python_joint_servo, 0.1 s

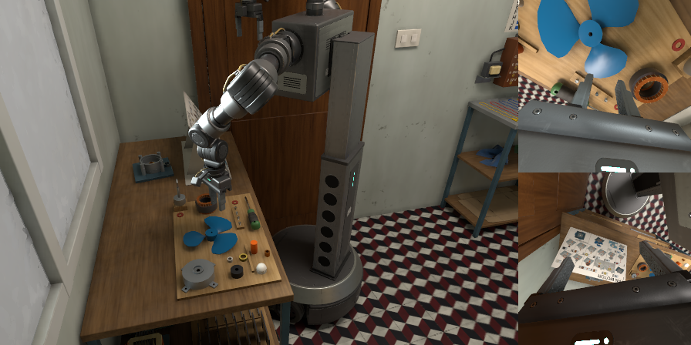R joints 145 -2 -92 109 -61 50 137, 310 45 534, -1 0 -100, -97 24 1, 110. L joints 80 114 -126 121 -48 -17 -21, 108 581 99, 0 0 -100, 95 -32 0, 38. Torso joints 850. Base. Camera -556 1378 842, 45 -73 -52, -85 -52 -2
right.servo_j([2.527, -0.038, -1.609, 1.901, -1.066, 0.866, 2.398])
right.gripper.move(0.110)
left.servo_j([1.399, 1.998, -2.198, 2.104, -0.832, -0.298, -0.359])
left.gripper.move(0.038)
torso.move(0.850)
base.move(0.000, 0.000, 0.000)

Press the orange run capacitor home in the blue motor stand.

right.servo_j([2.529, -0.038, -1.609, 1.899, -1.066, 0.868, 2.396])
left.servo_j([1.370, 2.136, -2.228, 2.057, -0.767, -0.246, -0.575])
torso.move(0.849)
